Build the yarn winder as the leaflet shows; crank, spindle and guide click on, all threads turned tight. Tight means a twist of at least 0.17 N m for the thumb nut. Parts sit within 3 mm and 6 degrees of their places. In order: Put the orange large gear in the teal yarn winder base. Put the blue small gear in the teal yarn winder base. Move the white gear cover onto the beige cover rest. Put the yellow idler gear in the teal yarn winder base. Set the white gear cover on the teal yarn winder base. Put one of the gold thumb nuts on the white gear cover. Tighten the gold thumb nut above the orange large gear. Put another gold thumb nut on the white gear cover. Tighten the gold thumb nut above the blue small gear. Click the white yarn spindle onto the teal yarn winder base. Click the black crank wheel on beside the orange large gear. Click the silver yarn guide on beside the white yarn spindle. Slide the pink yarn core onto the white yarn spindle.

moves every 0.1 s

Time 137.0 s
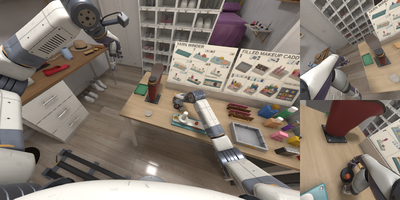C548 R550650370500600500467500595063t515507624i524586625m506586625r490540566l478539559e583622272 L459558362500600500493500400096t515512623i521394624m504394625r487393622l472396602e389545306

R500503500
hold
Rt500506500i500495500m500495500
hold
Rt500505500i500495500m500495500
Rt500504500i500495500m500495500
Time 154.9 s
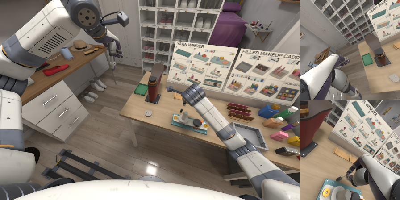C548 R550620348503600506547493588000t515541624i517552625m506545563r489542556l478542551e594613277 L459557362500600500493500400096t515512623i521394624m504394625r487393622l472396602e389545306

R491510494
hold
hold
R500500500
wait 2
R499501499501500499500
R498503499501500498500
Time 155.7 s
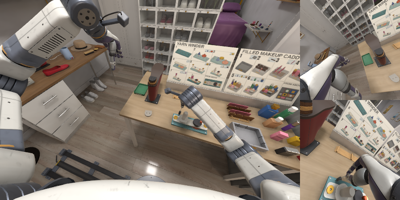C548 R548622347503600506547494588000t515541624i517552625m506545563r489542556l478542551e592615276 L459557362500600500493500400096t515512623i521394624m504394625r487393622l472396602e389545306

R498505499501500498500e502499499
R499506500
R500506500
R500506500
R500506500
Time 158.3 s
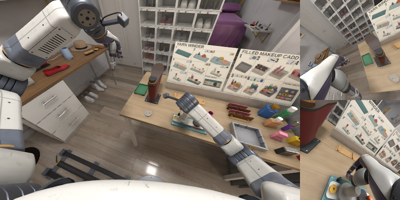C548 R548627347504600508547491588000t515541623i517552625m506545563r489542556l478542551e593616273 L459557362500600500493500400096t515512623i521394624m504394625r487393622l472396602e389545306

Ri501494498m500499502r500500502l501499502
R500502500t501507498
Rt501509497i501492497
hold
Rt502510497i502489496m500500499r500500499l500501499
R500501500t502511496m500501499
R500500499
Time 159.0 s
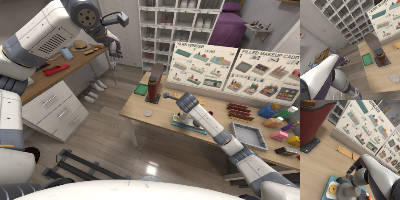C548 R548627347504600508547491588000t515541624i517552625m506544564r490542557l478541552e593616273 L459557362500600500493500400096t515512623i521394624m504394625r487393622l472396602e389545306

R500499499499499500500
R500498500m500500499r500501499l500500499
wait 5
Rt501507498i501493497
Rt500502499i500498499
Rt500499500i500502500
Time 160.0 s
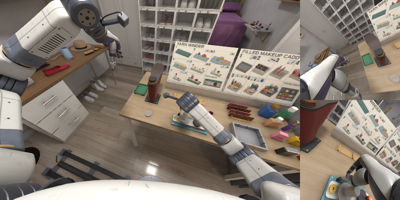C548 R548627347504600507547492588000t515540624i516553625m506545563r490543556l478542551e593616273 L459557362500600500493500400096t515512623i521394624m504394625r487393622l472396602e389545306

Rt500497500i500504500
Rt500494500i499506500m500500501r500500501l500500501
Rt500493500i499507500m500498504r500498503l501499504
Rt500496500i499505500m500499503r500499503l500499503
Rm500499506r500498506l501498505
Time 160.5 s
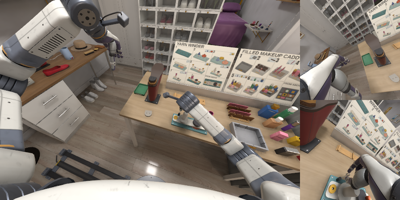C548 R548627347504600507547492588004t514533624i516561625m506544567r490542559l478540554e593616273 L459557362500600500493500400096t515512623i521394624m504394625r487393622l472396602e389545306

R500497500t500491500i499509500m500500505l500500503
R501487500500501500500t500484500i499516500m500501504r500500503l500500503
R508478500500502500500m500500502r500500502l500500502
R526475500499505500500m500500502r500500502
R544479500498508501500m500500503r500500502
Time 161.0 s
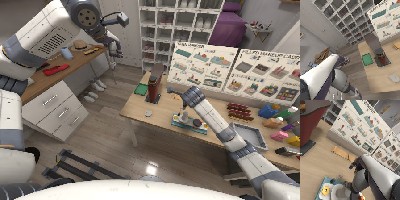C548 R555619347505600506551493586027t514518624i515577625m506543573r490540565l478540559e594614275 L459557362500600500493500400096t515512623i521394624m504394625r487393622l472396602e389545306

R557487500498510502500m500500502l501500501
R561496499498511502500r500500501e530489481
R562505499498511501500l501499501
R561511500498511501500
R558519500498510502500
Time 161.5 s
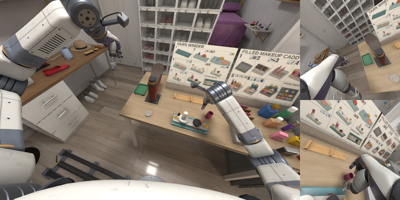C548 R584620346502600502566498575028t514517624i515577625m506543574r490540566l479539560e607609266 L459558362500600500493500400096t515512623i521394624m504394625r487393622l472396602e389545306

R553524500498510502500
R541529500499508501500
R528529500500505500500
R515526500500503500500
R507519500
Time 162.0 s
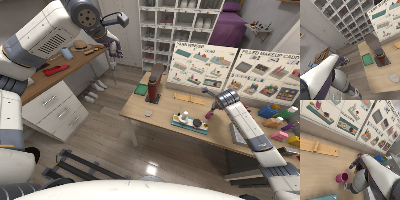C548 R600633346500600500573500568028t514517624i515577625m506543574r490540566l479539560e612610256 L459558362500600500493500400096t515512623i521394624m504394625r487393622l472396602e389545306

R502510500
hold
hold
hold
R500509499e502500497
R500517498
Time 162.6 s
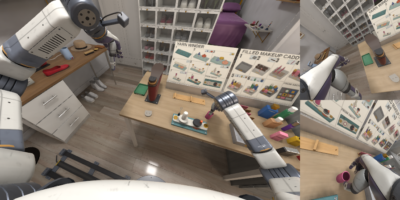C548 R600636346500600500573500568028t514517624i515577625m506543574r490540566l479539560e612610255 L459557362500600500493500400096t515512623i521394624m504394625r487393622l472396602e389545306

R501520498
R500515500
R500509500
hold
hold
Rt500504500i500496500
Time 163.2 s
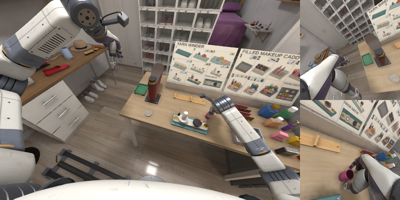C548 R600641345500600500573500568028t514517624i515577625m506543574r490540566l479539560e612612252 L459557362500600500493500400096t515512623i521394624m504394625r487393622l472396602e389545306

hold
Rt500504500i500496500
Rt500503500i500496500
Rt500503500i500496500
Ri500496500
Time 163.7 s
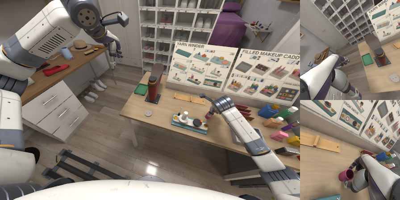C548 R600641346500600500573500568019t515523624i515571625m506543574r490540566l479539560e612612252 L459557362500600500493500400096t515512623i521394624m504394625r487393622l472396602e389545306

Rt500503500i500496500
Rt501502500i501498500
Rt501506499i501494499m500500497r500500497l500500498
Rt501507499i501493499l501500497
Rt501508498i501492498m500500497r500500497
Rt501509498i501492498m500500497r500500497l501500497
Rm500500497r500500497
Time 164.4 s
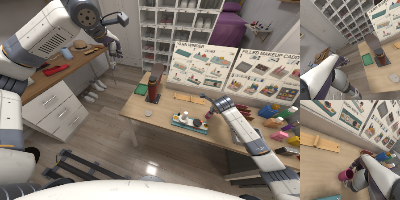C548 R600641346500600500573500568017t515524624i516569625m506544569r490540562l479539556e612612252 L459557362500600500493500400096t515512623i521394624m504394625r487393622l472396602e389545306

Rt500509499i500491499m500500497r500500497l500500498
Ri500491498m500500497r500500497l500500498
Rm500500497l500501498
R499495500i502490498m500500497r500501497l500501498
R499486500t501510498
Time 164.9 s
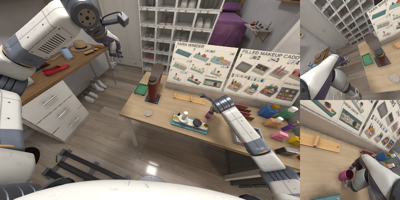C548 R600640346500600500573500568017t515524624i515569625m507544565r490541558l479540553e612612253 L459557362500600500493500400096t515512623i521394624m504394625r487393622l472396602e389545306

R494472499m500501498l500501499
R486459497500501500500t501511498r499501499l500501499
R474453494500502500500m500501499l500501499
R463454492500503500500t501511497i501489497r500501499l500501499
R459462491499503500500r500502499e490492532
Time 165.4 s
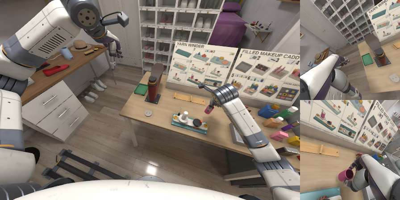C548 R589620343500600501575499566018t515524624i515569625m506545563r490542556l478542551e610610261 L459557362500600500493500400096t515512623i521394624m504394625r487393622l472396602e389545306

R461472494500503500500e511467531
R467481494e529444528
R473485493499503500500e530434527
R470487491498503501500e520434530
R463487491499504501500e507435535
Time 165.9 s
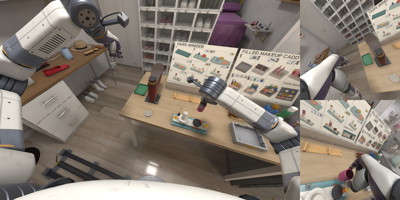C548 R572611340501600500578499563018t515524624i515568625m506545563r490543556l478542551e618586276 L459557362500600500493500400096t515512623i521394624m504394625r487393622l472396602e389545306

R458488490499504501500e497438537
R457490490499504501500e487445537
R458494490499504501500e479456535
R467501492e479469527
R478506495499502500500e484481518
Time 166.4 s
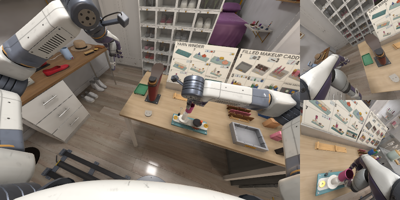C548 R555608336500600501581499558018t515524624i515568625m506545563r490543556l478542551e612562293 L459557362500600500493500400096t515512623i521394624m504394625r487393622l472396602e389545306

R490507498e493492508
Re498496503
R500501500
hold
hold
R500501500
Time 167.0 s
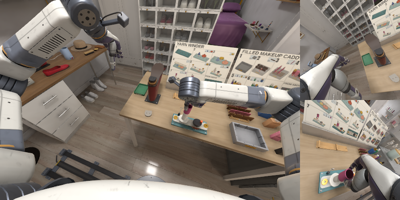C548 R552610335500600500582500557018t515524624i515568625m506545563r490543556l478542551e610560295 L459558362500600500493500400096t515512623i521394624m504394625r487393622l472396602e389545306

R501502500e500496500
R501504500e501493500
R501505500e501493500
R500506499e501496500
R500506500e499495501
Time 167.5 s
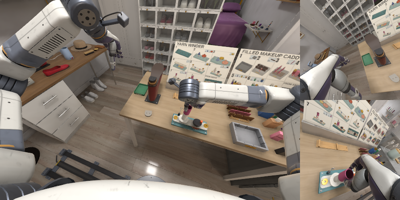C548 R552612335500600500582500557018t515524624i515568625m506545563r490543556l478542551e610558295 L459557362500600500493500400096t515512623i521394624m504394625r487393622l472396602e389545306

R500506500e499495501
R500506500e500492501
R500506500e499494501
R500505500e500493501
R500506500e499495501
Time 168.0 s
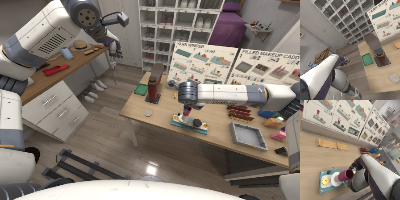C548 R552615335500600500582500558018t515524624i515568625m506545563r490543556l478542551e609555296 L459557362500600500493500400096t515512623i521394624m504394625r487393622l472396602e389545306

R500506500e499493502
R500506500e499496501
R500506500e499499501
R500506500
R500506500
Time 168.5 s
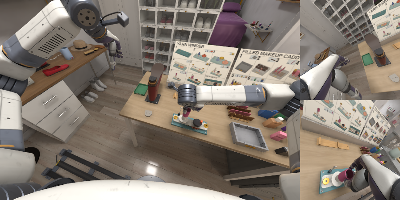C548 R552618335500600500582500557018t515524624i515568625m506545563r490543556l478542551e609553296 L459557362500600500493500400096t515512623i521394624m504394625r487393622l472396602e389545306

R500506500
R500506500
R500506500
R500506500
R500506500
